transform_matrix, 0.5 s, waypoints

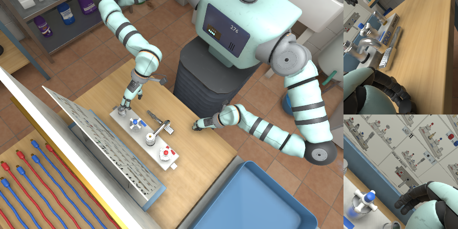R 477 -73 162, 0 0 -100, 100 2 0, 45, tips 12 10 105, 20 68 106, 5 68 105. L 301 170 18, 0 0 -100, -79 62 0, 16, tips 13 -24 104, 20 -53 105, 6 -53 105. Base. Camera 653 234 881, -32 -21 -92, -71 70 9
right matrix: -0.016 1.000 0.005 0.477 1.000 0.016 0.003 -0.073 0.003 0.005 -1.000 0.162; gripper: 0.045; thumb: 0.012 0.010 0.105; index: 0.020 0.068 0.106; middle: 0.005 0.068 0.105
left matrix: -0.618 -0.786 -0.001 0.301 -0.786 0.618 0.001 0.170 0.000 0.002 -1.000 0.018; gripper: 0.016; thumb: 0.013 -0.024 0.104; index: 0.020 -0.053 0.105; middle: 0.006 -0.053 0.105
base: 0.000 0.000 0.000

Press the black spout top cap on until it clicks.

right matrix: -0.387 0.922 -0.005 0.442 0.922 0.387 0.001 -0.175 0.003 -0.004 -1.000 0.158; gripper: 0.046; middle: 0.005 0.069 0.105
left matrix: -0.618 -0.786 -0.001 0.371 -0.786 0.618 0.002 0.145 -0.001 0.002 -1.000 0.078; gripper: 0.001; thumb: 0.015 -0.041 0.098; index: 0.018 -0.043 0.102; middle: 0.005 -0.044 0.101
